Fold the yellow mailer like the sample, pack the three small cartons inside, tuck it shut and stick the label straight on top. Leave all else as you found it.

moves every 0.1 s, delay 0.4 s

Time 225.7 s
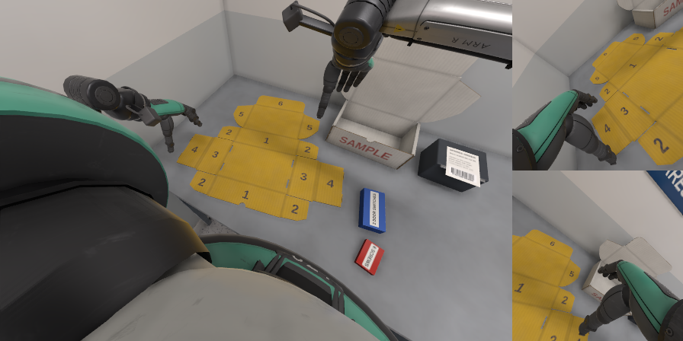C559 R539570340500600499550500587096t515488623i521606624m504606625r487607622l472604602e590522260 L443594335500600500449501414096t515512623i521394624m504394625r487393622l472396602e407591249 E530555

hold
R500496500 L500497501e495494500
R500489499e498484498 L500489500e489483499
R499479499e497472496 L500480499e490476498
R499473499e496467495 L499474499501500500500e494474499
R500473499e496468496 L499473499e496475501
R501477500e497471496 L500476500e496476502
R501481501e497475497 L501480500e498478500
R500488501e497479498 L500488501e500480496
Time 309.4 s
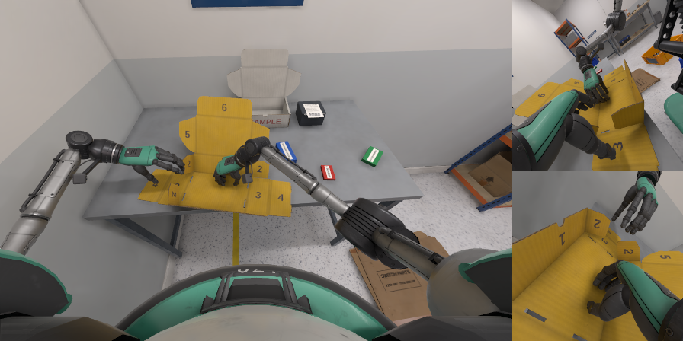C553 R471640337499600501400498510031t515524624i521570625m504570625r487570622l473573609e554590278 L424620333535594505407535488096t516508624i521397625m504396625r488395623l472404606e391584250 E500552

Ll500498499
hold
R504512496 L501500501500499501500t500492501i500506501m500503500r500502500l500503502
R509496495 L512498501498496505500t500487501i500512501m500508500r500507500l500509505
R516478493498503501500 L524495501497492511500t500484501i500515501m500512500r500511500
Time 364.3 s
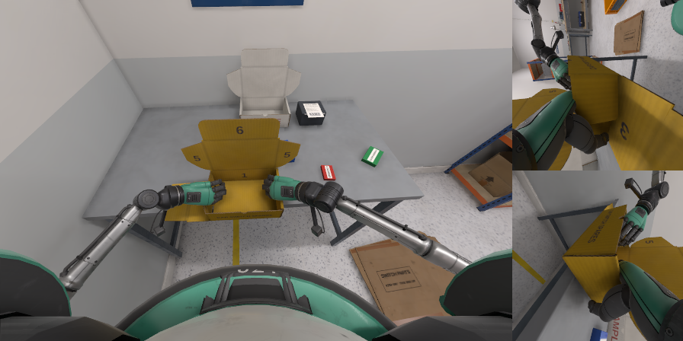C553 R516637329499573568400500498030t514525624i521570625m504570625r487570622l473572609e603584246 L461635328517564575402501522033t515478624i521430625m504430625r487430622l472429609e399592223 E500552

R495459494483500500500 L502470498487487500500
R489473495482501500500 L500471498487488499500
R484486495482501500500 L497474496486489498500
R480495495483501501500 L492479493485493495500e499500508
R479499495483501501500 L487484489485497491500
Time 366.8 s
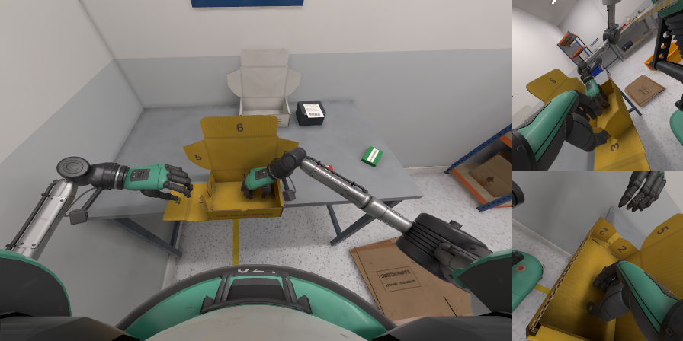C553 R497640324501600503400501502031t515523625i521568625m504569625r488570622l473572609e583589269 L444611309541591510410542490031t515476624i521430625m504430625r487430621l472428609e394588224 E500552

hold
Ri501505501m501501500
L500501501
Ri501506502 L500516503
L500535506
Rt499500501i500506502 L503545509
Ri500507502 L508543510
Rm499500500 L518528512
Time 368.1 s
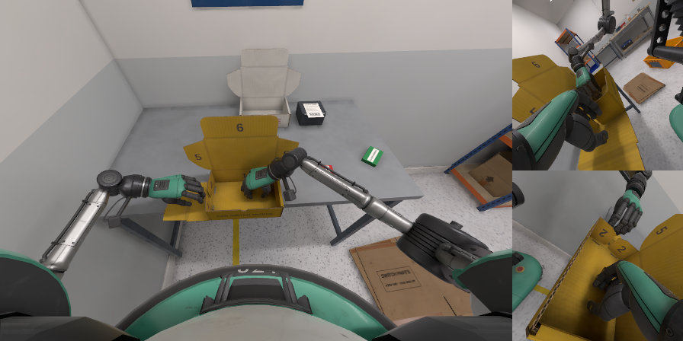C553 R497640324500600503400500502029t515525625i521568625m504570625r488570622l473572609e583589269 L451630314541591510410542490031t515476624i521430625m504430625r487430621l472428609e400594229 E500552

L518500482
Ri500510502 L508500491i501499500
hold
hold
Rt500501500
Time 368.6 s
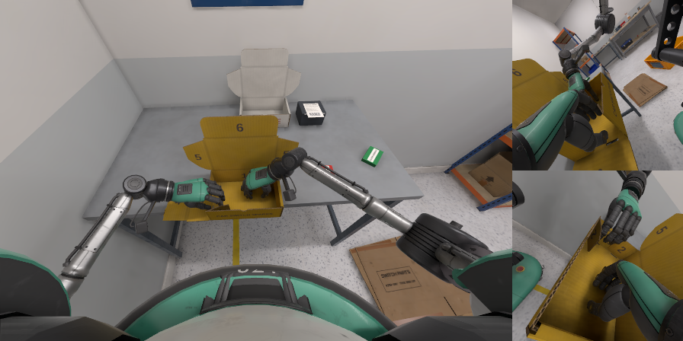C553 R497640324500600503400500502030t515524624i521568625m504570625r488570622l473572609e583589269 L466630309541591511410542490031t515476624i521431625m504430625r487430621l472428609e403596226 E500552

Ri501511501
hold
hold
hold
hold
hold
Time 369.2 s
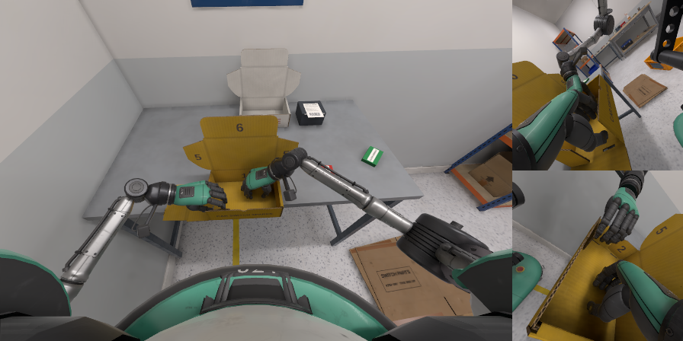C553 R498640324500600502400500502031t515524624i521569625m504570625r488570622l473572609e583589269 L466630308541591511410542490031t515476624i521430625m504430625r487430621l472428609e403596224 E500552

Rt500499500i500511502 Li499500500
hold
hold
hold
L499500501
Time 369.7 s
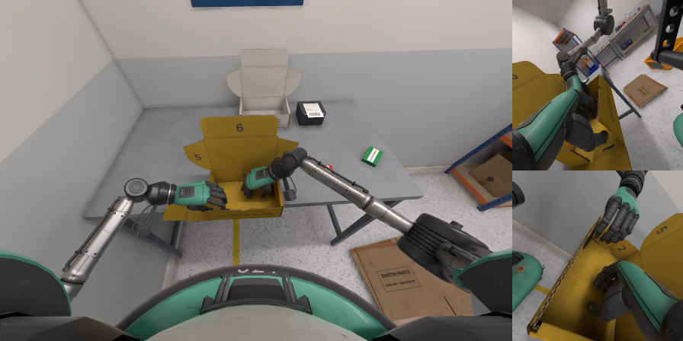C553 R498640324501600503400501502031t515524624i521570625m504570625r488570622l473572609e583589269 L466630308541591511410542490031t515476624i521430625m504430625r487430621l472428609e403596224 E500552

L490497509i501500500
L480493519
L476483521
L479471516
Ri500512502 L484461508
Rt500501500 L488457503
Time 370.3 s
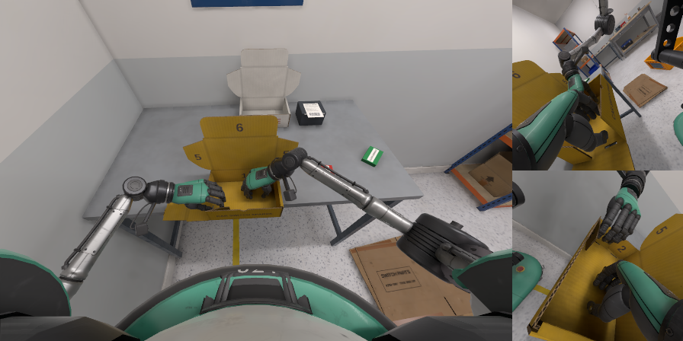C553 R498640324500600503400500502031t515523624i521569625m504570625r488570622l473572609e583589269 L464629310541591511410542490031t515476624i521430625m504430625r487430621l472428609e403596225 E500552

L492469501
L497487501
Ri501512502
L500501501
Ri501513502
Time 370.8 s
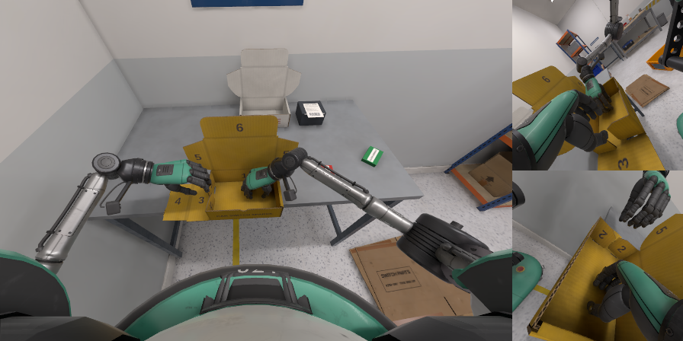C553 R498640324500600503400500502031t515524624i521569625m504570625r488570622l473572609e583589269 L455612315541591511410542490031t515476624i521430625m504430625r487430621l472428609e397592231 E500552

hold
L499501501
hold
L499501502
hold
Ri501514501
hold
L494503505502499500500
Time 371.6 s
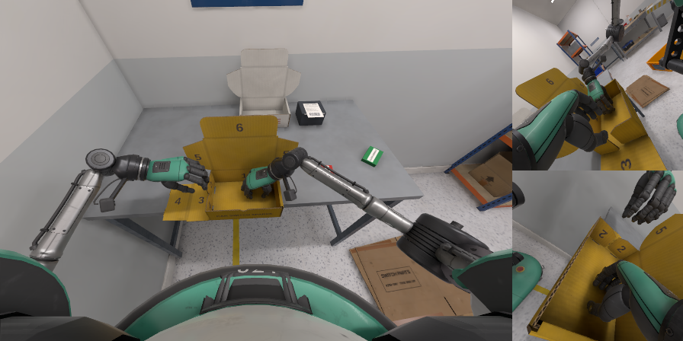C553 R498639324500600503400500502031t515524624i521569626m504570625r488570622l473572609e583589269 L455611315541591510410542490031t515476624i521430625m504430625r487430621l472428609e397591232 E500552

L481512514506497500500
Ri500513501 L474523520509496501500
L479537515507497501500
L491545506504498501500
L502547498
L511539494
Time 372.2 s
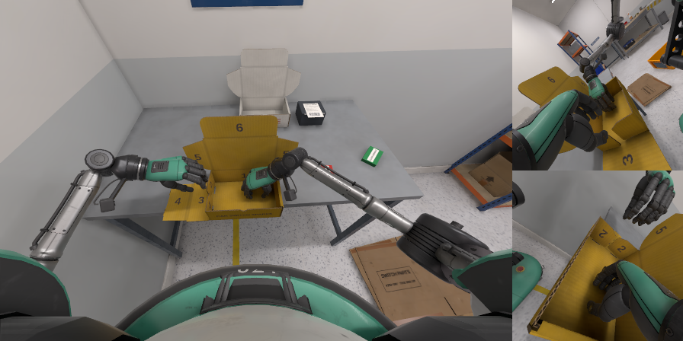C553 R498640324500600503400500502031t515524624i521570625m504570625r488570622l473572609e583589269 L452613318540590514410542490031t515476624i521430625m504430625r487430621l472428609e397592231 E500552

Rt500499500i500513502 L523522491
L531507493
L536500501
L535500511
L530500522
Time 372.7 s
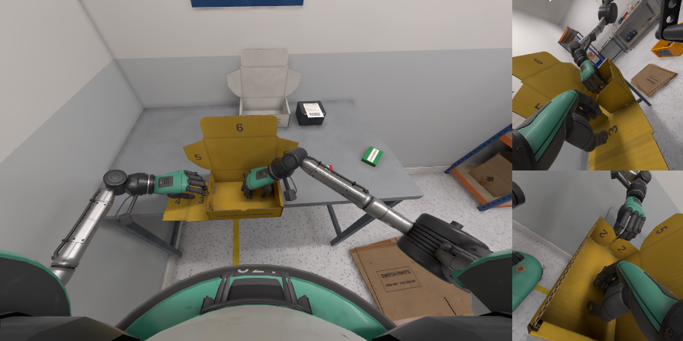C553 R498640324501600503400500502031t515524624i521570625m504570625r488570622l473572609e583589269 L450635320539589522410542490031t515476624i521430625m504430625r487430621l472428609e403596228 E500552

L522501524r501499500
Ri501513502 L511500516l500499500
hold
hold
Ri501514502 L499500500l500499500
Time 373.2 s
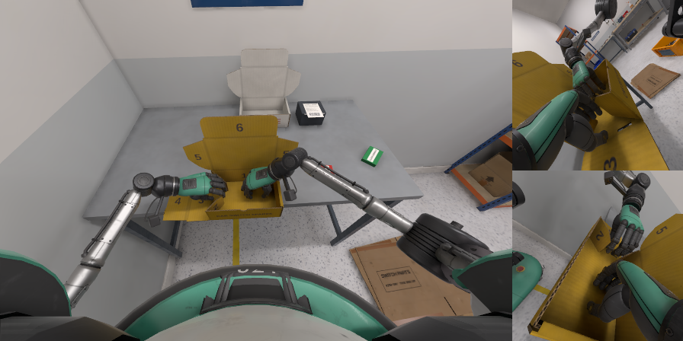C553 R498640324500600503400500502032t515523624i521570625m504570625r488570622l473572609e583589269 L465635323539589522410542490031t515476624i521430625m504430625r487430621l472428609e408599232 E500552

hold
hold
hold
R500508499
Ri500514501
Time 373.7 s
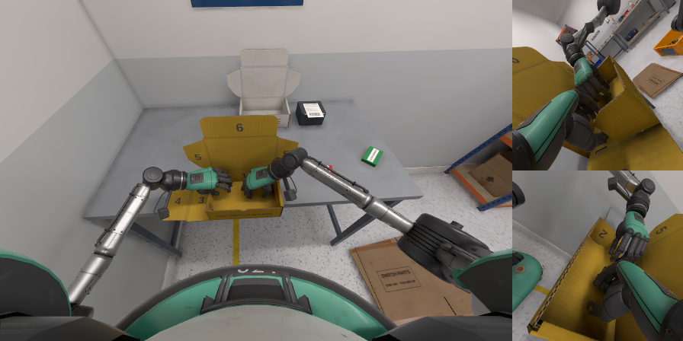C553 R498640324500600503400500502032t515523624i521570626m504570625r488570622l473572609e583589269 L468635327539589522410542490031t515476624i521430625m504430625r488429621l473428609e410600236 E500552

hold
Ll499499501
L495499496
L484496485
L477487478
L479471483
L485456491
L489449498l500501499e487492501
L492456500
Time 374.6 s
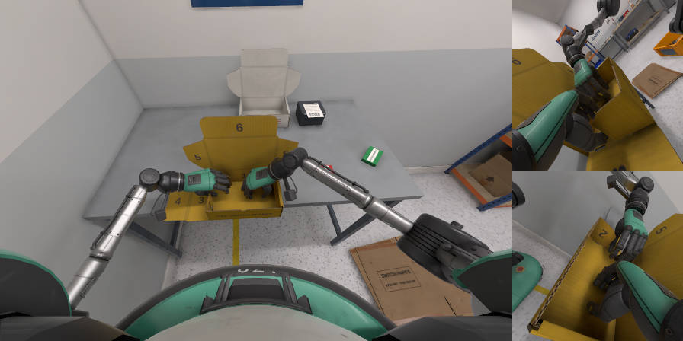C553 R498640323500600502400500502032t515523624i521570625m504570625r488570622l473572609e583589269 L466634324539589523410542490031t515476624i521430625m504430625r488429621l472427610e408599233 E500552

Ri500512501 L495475501
hold
hold
Ri500510501
Rt500505499i500501500m500499500
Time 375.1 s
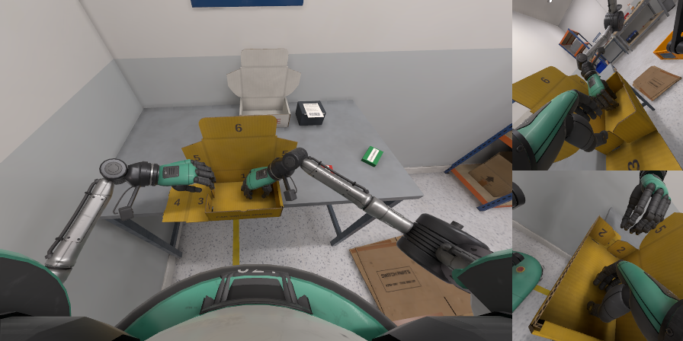C553 R498640323500600502400500502032t515523624i521571625m504570625r488570622l473572609e583589269 L458614319539589523410542490031t515476624i521430625m504430625r488429621l472428609e400594229 E500552

Rt501510498i500496499m500498499
Rt501515497i500493499m500497499 L500500501
hold
Rt499492502i500501501m500502501
Ri500503502 L501500501
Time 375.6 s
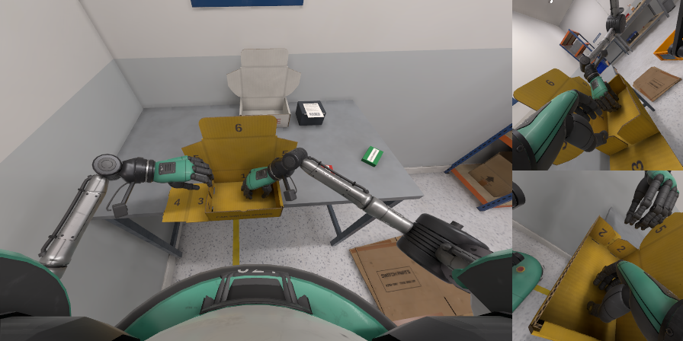C553 R498640323500600502400500502031t515524624i521571625m504570625r488570622l473572609e583589269 L457612318539589522410542490031t515476624i521430625m504430625r488429621l472428609e400594229 E500552

Ri500504502
Rt500493501
Rt500495501i500504501
R500500501500500500500t500495501
hold
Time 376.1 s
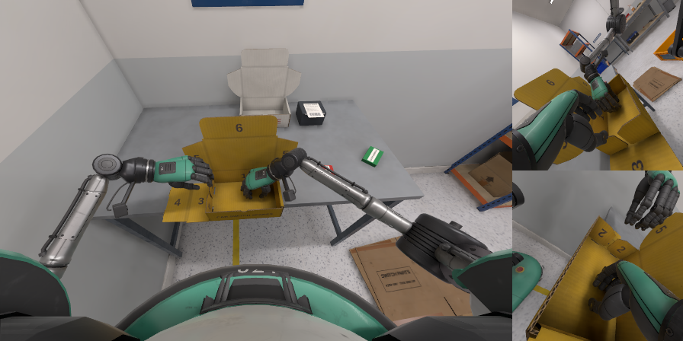C553 R497640323500600502400500502026t515528624i521568625m504569625r488570622l473572609e583589269 L458612319539589522410542490031t515476624i521430625m504430625r488429621l472428609e400594229 E500552

hold
Rt500499500
Ri499500500
Rt500500499 L497500498500499500500t500503500i500497500m500497500r499497500l500496500
R500503500 L485500487500493500500t500509500i500491500m500491500r499491500l500491500
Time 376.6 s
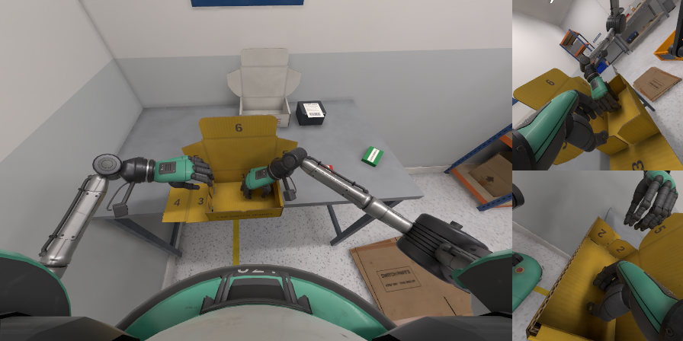C553 R497639323500600502400500502033t515522625i521571626m504570625r488570622l473572609e583589268 L458612318539589522410542490031t515476624i521430625m504430625r488429621l472428609e400594229 E500552

R500505500t500501500 L471499474500486499500t500514500i500486500m500486500r500486500l500488500
R501507499t500501500 L463499467501482498500t500517500i500484500m500484500r500484500l500486499
R502509499t500502500i500501500 L462500466501481498500t500514500i500487500m500487500r500487500l500488499
R502511500 L464504467500481498500
R502512500i501501500 L466509468500482496500
R502513500 L469517470502483494500l500499500
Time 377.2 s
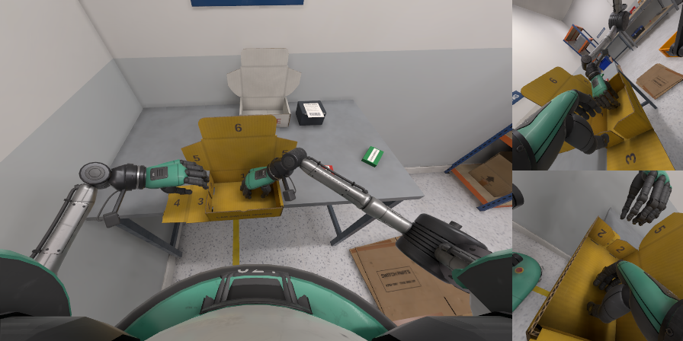C553 R497640323499600502400499502033t515522624i520570625m504570625r488570622l473572609e583589269 L450612312536589527412543478054t515487624i521419625m504418625r487418622l472417609e401591212 E500552

Rt501503501i501500501 L473526471503484491500
L478534472504486488500e538494473
L481539474504488487500e529495482
Rt500503500 L483542476505489487500e526501492
L485543477505489487500e524506500
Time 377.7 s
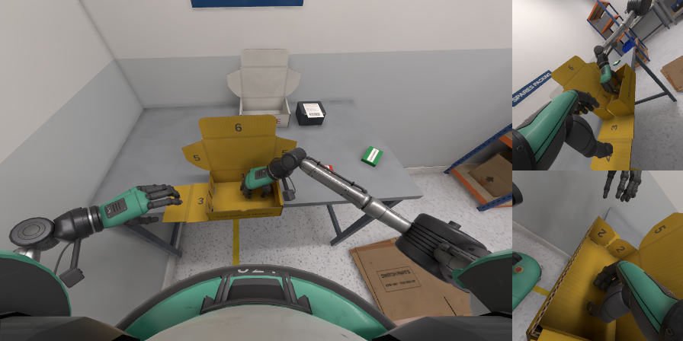C553 R497640324500600503400500502033t515522624i521570625m504570625r488570622l473572609e583589269 L432616296532585541427550453075t515499624i521409625m504408625r487408622l472406608e418586187 E500552

L489547481505489487500e511507504
L493551487505490489500e496507508
Rt499504499 L497553497505492493500e487510515
L500549509504494497500e492517524
L503533525502496499500e497519527
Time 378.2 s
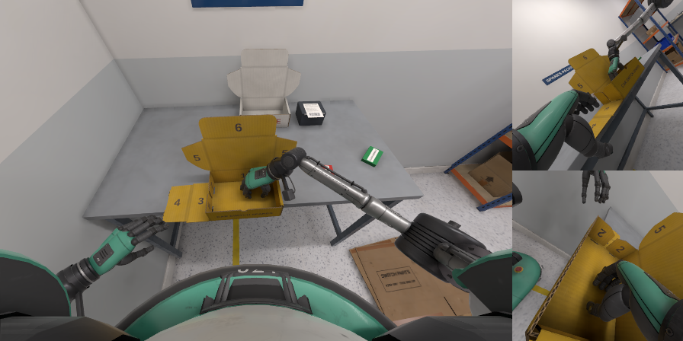C553 R497640324500600503400500503032t516523625i521570626m504570625r488570622l473572609e583589270 L423634284540574554450567445075t515499624i521409625m504408625r487408622l472407608e430586182 E500552

R502513499t499505500 L506516535e498516525
L504504527e498509514
Rt499506500i499500500 Le499503505
L500500502
hold
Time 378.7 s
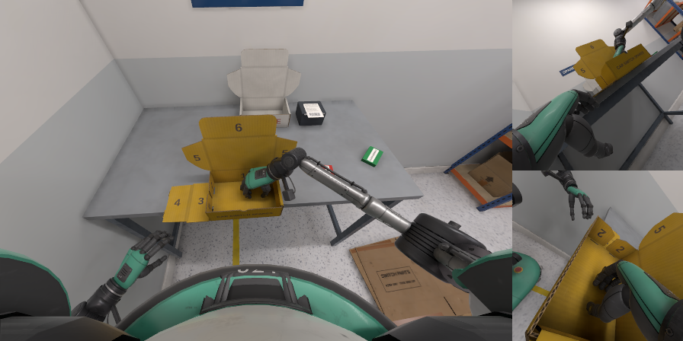C553 R497640324499600503400499503033t515522624i521570625m504570625r488570622l473572609e583589269 L422657285541563566466577446075t515499624i521409625m504408625r487408622l472407608e428593192 E500552

hold
Rt500506499
hold
L500501502
Ri501500500
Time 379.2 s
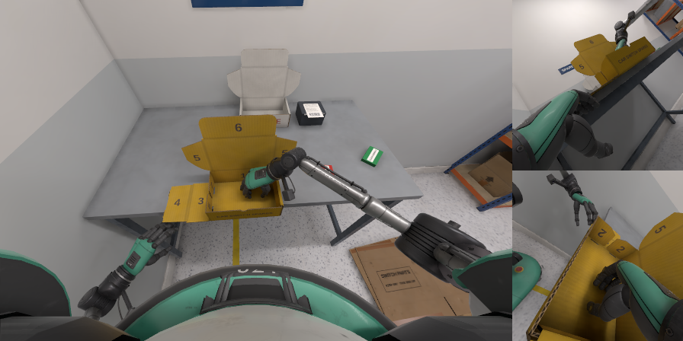C553 R497640324500600503400500502032t515523625i520570625m504570625r488570622l473572609e582589270 L423658292540564565466577446075t515499624i521409625m504408625r487408622l472407608e427595196 E500552

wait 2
Rt500507499
Ri500499501
Rt499507499
hold
Ri500499500
hold
Rt500503499 L500498501
Ri500501501 L501487502500501500500e490492491
Rt501500500 L501475503500502499500e485486485
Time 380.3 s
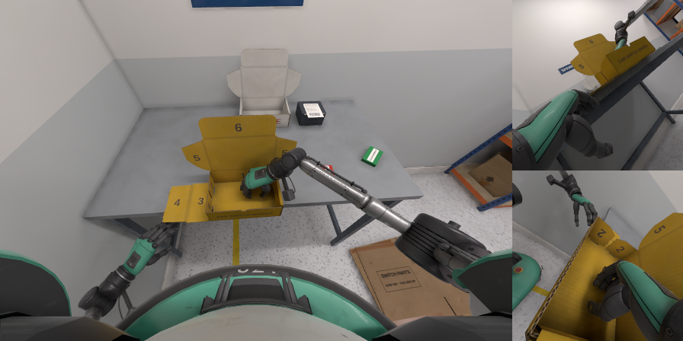C553 R497640324499600503400499502029t515525624i521569625m504570625r488570622l473572609e583589269 L424658292540564565466577446075t515499624i521409625m504408625r487408622l472407608e427595196 E500552

Rt501499501 L502468504500504499500e487487486
Rt501498501 L502468506500506500500e491491492
Ri500503501 L502469511500510500500
Rt502497501 L503470517500513500500
Rt502496501i500503501 L504472521499514500500m500498500
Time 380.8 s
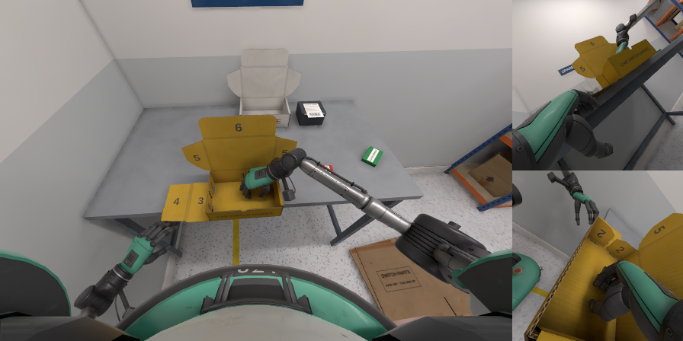C553 R496640324498600503400498502026t514528623i521568625m504570625r488570622l473572609e583589269 L424653292541564565466577446075t515499624i521409625m504408625r487408622l472407608e424593192 E500552

Rt502495501 L505476521499514500500
Rt502494501i500504501 L504485514500510499500m500498500
Rt502494502
Rt502493502i500505501
Rt502492502
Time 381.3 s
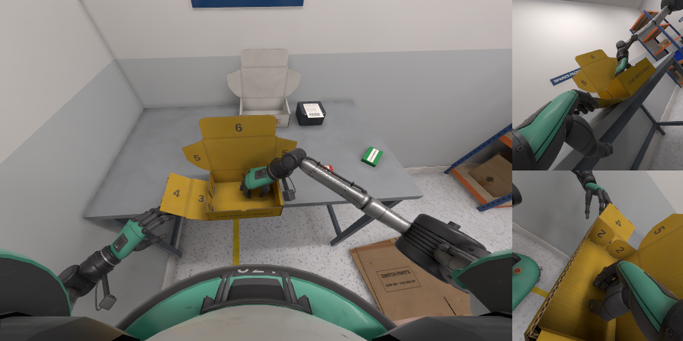C553 R496640324498600503400498502026t514528624i521568625m504570625r488570622l473572609e583589269 L426638297552564556456577453075t515499624i521409625m504409625r487408622l472407608e415590193 E500552

Rt503491502i500505501
Rt503490502i500506501
Rt503489502
Rt503488502
Ri500507501
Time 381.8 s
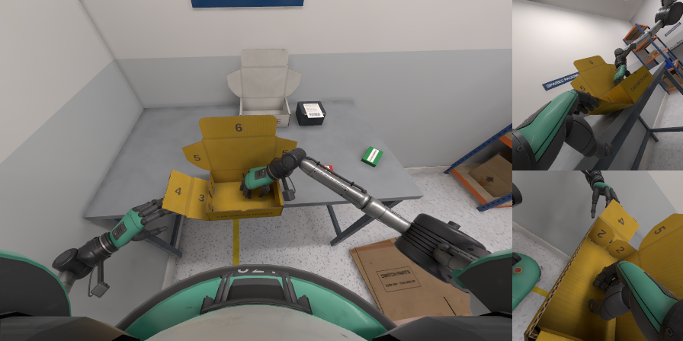C553 R496640324499600503400499502026t514528624i521568625m504570625r488570622l473572609e583589269 L427634300557563552453577457075t515499624i521409625m504408625r487408622l472407608e410590197 E500552

Rt503487502
Rt503486502
Rt503485502i500508501 L501499502500501500500
Rt504484502 L506493509500507500500
L511486516501514499500m500499499
Rt504483502 L513483521501518499500
Rt504482502i500508502 L513483521500518498500m500501500
Rt504482502 L514484519500518498500e480501537
Rt503481502 L515485517501518498500i499498500e483500537
